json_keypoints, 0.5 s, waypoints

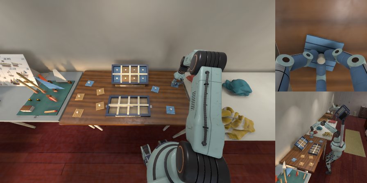R 527 -311 20, 0 0 -100, 73 69 0, 13, tips 0 -14 146, 13 7 146, -13 7 146. Base. Camera 43 193 713, 56 -14 -82, -24 -97 0
{"arm": {"points": [526.9, -311.1, 140.4, 514.9, -322.5, 20.4, 539.0, -299.8, 20.4], "thumb": [0.0, -14.4, 146.2], "index": [12.7, 7.3, 145.9], "middle": [-12.6, 7.3, 146.0]}, "base": [0.0, 0.0, 0.000]}

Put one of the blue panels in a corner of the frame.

{"arm": {"points": [527.5, -311.1, 140.4, 520.4, -318.0, 20.4, 534.9, -304.3, 20.5], "thumb": [0.0, -4.4, 141.7], "index": [0.3, 0.3, 139.1], "middle": [-0.2, 0.5, 139.2]}}
